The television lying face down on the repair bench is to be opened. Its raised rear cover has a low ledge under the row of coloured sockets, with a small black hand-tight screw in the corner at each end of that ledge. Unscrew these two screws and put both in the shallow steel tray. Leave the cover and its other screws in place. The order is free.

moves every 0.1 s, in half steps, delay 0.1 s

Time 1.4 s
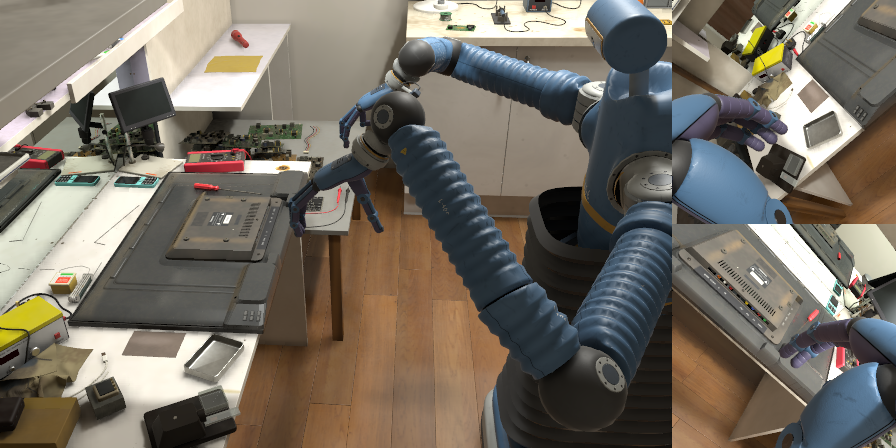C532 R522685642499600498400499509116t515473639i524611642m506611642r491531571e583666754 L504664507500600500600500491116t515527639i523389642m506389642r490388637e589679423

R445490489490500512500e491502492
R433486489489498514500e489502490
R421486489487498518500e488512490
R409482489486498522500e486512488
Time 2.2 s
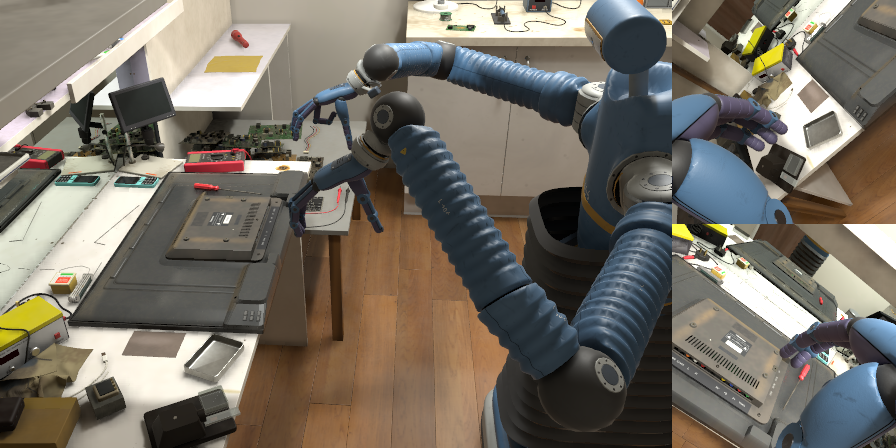C532 R486680636475595482403476509116t515473639i524611642m506611642r491531571e578668749 L503664508500600500600500491116t515527639i523389642m506389642r490388637e589679423

R373478507490494535500e481518481
R370482511494494537500e477522478
R370480515497492540500e476520476
R373482519501490541500e474522473
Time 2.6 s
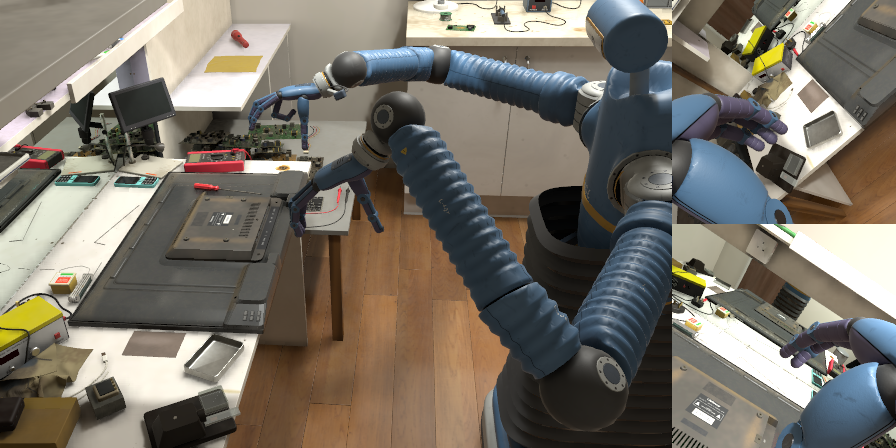C532 R457675636454585475411454506116t515473639i524611642m506611642r491531571e574670745 L504664507500600500600500491116t515527639i523389642m506389642r490388637e589678423

R377486522503488541500e476522474
R385488523507486542500e474522471
R394494525512482540500e473522469
R403502522518480539500e475524469
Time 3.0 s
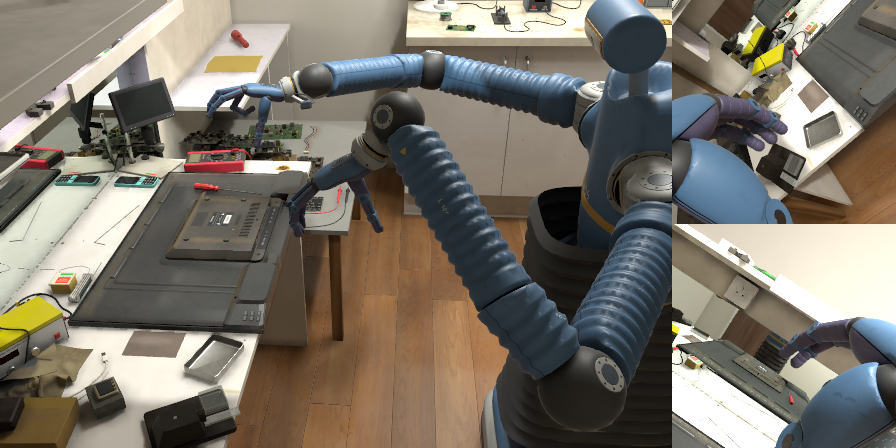C532 R431672640435571473427432496116t515473639i524611642m506611642r491531571e569673740 L504664507500600500600500491116t515527639i523389642m506389642r490388637e589679423

R411506522520478538500e475524467
R424516518525476535500e473522465
R434526517527474531500e475522465
R447536515530472525500e472520463
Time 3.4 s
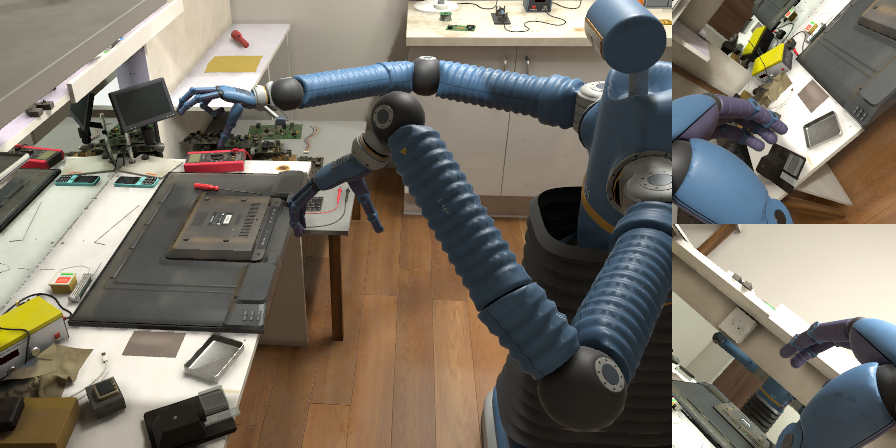C532 R412674643423557472449418473116t515473639i524611642m506611642r491531571e565675734 L503664507500600500600500491116t515527639i523389642m506389642r490388637e589678423

R457536513531470521500e474516463
R472524512530468517500e477508466
R489512506527466511500e479498468
R501502506526466502500e481488470
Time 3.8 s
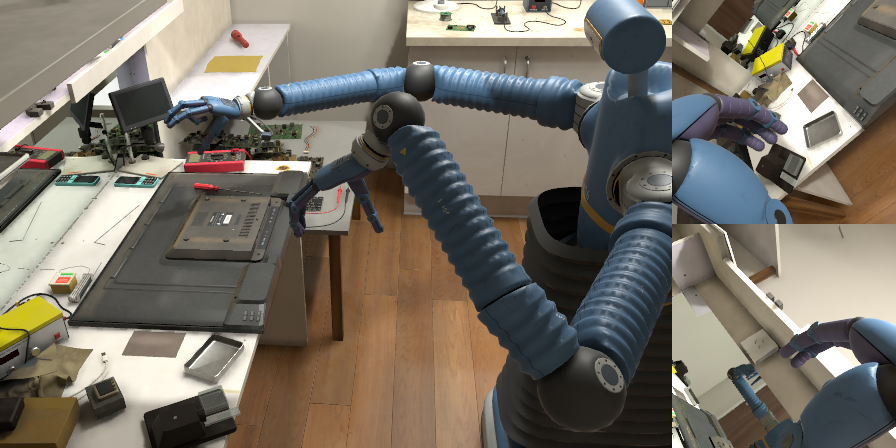C532 R404681645422553466470421446116t515473639i524611642m506611642r491531571e561675729 L503664507500600500600500491116t515527639i523389642m506389642r490388637e589678423

R509502510527466496500e483484471
R513510516528470490500e479482470
R516516527529472485500e485482471
R520522536530476481500e481482470
